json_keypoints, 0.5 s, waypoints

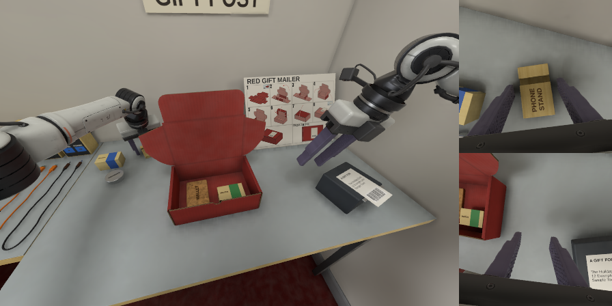R 425 -280 147, 19 25 -95, 7 -97 -24, 51. L 726 261 18, 34 19 -92, 48 -88 0, 77. Base. Head -9 40. Camera 154 -13 432, 76 -11 -64, -15 -99 0
{"right": {"points": [401.7, -310.0, 260.6, 422.6, -245.5, 155.4, 427.4, -314.4, 138.2]}, "left": {"points": [685.6, 237.6, 128.8, 750.0, 218.0, 18.2, 703.0, 303.1, 18.4]}, "base": [0.0, 0.0, 0.000], "head": [-0.149, 0.701]}

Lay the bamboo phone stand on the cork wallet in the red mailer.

{"right": {"points": [401.9, -309.7, 260.3, 422.8, -245.2, 155.1, 427.5, -314.1, 137.9]}, "left": {"points": [685.3, 238.0, 128.8, 748.2, 220.4, 18.2, 704.7, 300.7, 18.4]}, "base": [-0.1, 0.1, 0.000]}
